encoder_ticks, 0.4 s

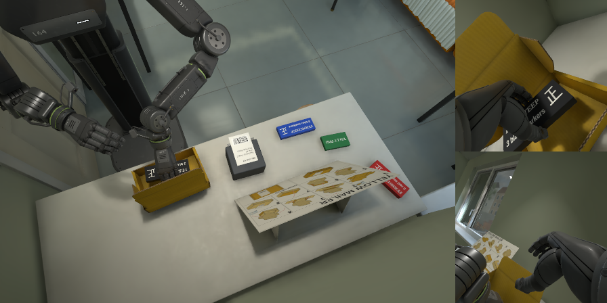R joints 11 9 -29 127 24 -51 17, 468 47 1104, 35 64 -69, 72 29 63, 52, tips 13 7 105, 18 72 105, 4 72 105, -10 72 102, -24 74 92. L joints 41 39 -72 102 18 -60 59, 511 117 871, 3 0 -100, -98 19 -3, 46, tips 13 -5 105, 18 -64 105, 4 -64 105, -10 -64 102, -23 -62 92. Torso joints 824. Base. Camera 853 201 1740, -36 14 -92, 36 93 0
2171,2150,1723,3497,2316,1464,2237,52,13,7,105,18,72,105,4,72,105,-10,72,102,-24,74,92,2516,2495,1231,3213,2253,1367,2722,46,13,-5,105,18,-64,105,4,-64,105,-10,-64,102,-23,-62,92,824,0,0,2048

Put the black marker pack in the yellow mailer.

2171,2150,1723,3497,2316,1464,2238,52,13,7,105,18,72,105,4,72,105,-10,73,102,-24,74,92,2457,2439,1220,3076,2178,1472,2737,31,13,-25,103,17,-53,104,4,-58,104,-9,-62,102,-23,-61,92,824,0,0,2048
